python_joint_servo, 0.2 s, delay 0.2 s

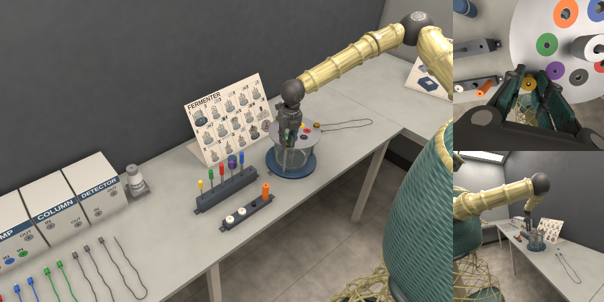R joints 106 29 66 109 -82 -71 -79, 671 -14 200, 0 0 -100, -43 -90 0, 22. Torso joints 724. Base. Camera -34 775 1112, 60 -42 -68, -59 -80 -3
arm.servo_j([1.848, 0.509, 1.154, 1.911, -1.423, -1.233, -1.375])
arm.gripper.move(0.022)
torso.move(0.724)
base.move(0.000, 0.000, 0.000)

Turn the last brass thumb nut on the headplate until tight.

arm.servo_j([1.887, 0.493, 1.107, 1.908, -1.391, -1.196, -0.567])
arm.gripper.move(0.000)
